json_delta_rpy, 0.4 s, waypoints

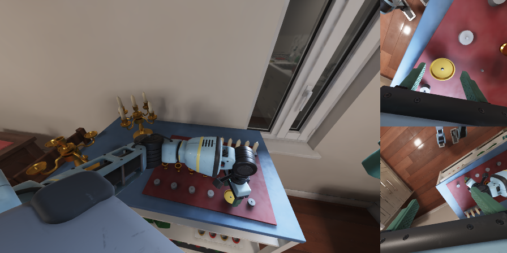R 335 -147 479, 0 0 -100, 0 100 0, 110. L 470 28 58, 0 0 -100, 77 64 0, 74. Base. Head 30 36. Camera 164 43 590, 70 40 -59, 50 -87 0

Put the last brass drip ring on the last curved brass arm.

{"right": {"position": {"x": -0.2, "y": 1.0, "z": 0.2}, "rotation": {"roll": -0.1, "pitch": 0.2, "yaw": 0.0}}, "left": {"position": {"x": 3.4, "y": -6.0, "z": -8.0}, "rotation": {"roll": -0.3, "pitch": -0.4, "yaw": 0.0}}, "base": {"forward": -0.3, "left": -0.1, "turn_left": 0.0}}
